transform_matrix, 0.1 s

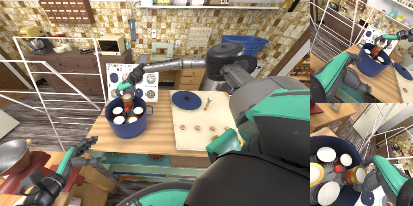R 593 -158 183, 16 -10 -98, 60 80 2, 61, tips 15 10 125, 24 85 125, 6 86 125, -10 43 56, -22 42 51. L 355 56 169, 11 -87 -47, -99 -13 0, 90, tips 15 6 124, 21 -100 125, 4 -100 125, -13 -100 122, -28 -100 105. Base. Head -32 42. Camera 78 -44 598, 62 -39 -68, -52 -85 1
right matrix: -0.781 0.603 0.162 0.593 0.594 0.798 -0.102 -0.158 -0.191 0.016 -0.982 0.183; gripper: 0.061; thumb: 0.015 0.010 0.125; index: 0.024 0.085 0.125; middle: 0.006 0.086 0.125; ring: -0.010 0.043 0.056; little: -0.022 0.042 0.051
left matrix: 0.064 -0.992 0.111 0.355 -0.467 -0.127 -0.875 0.056 0.882 0.004 -0.471 0.169; gripper: 0.090; thumb: 0.015 0.006 0.124; index: 0.021 -0.100 0.125; middle: 0.004 -0.100 0.125; ring: -0.013 -0.100 0.122; little: -0.028 -0.100 0.105
base: 0.000 0.000 0.000
head: -0.550 0.739

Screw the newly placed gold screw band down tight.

right matrix: -0.780 0.604 0.164 0.593 0.595 0.797 -0.102 -0.158 -0.193 0.018 -0.981 0.143; gripper: 0.046; thumb: 0.018 0.043 0.119; index: 0.023 0.070 0.124; middle: 0.006 0.069 0.121; ring: -0.010 0.042 0.056; little: -0.021 0.041 0.051
left matrix: 0.063 -0.992 0.111 0.354 -0.467 -0.127 -0.875 0.056 0.882 0.004 -0.471 0.169; index: 0.021 -0.099 0.126; ring: -0.013 -0.101 0.122
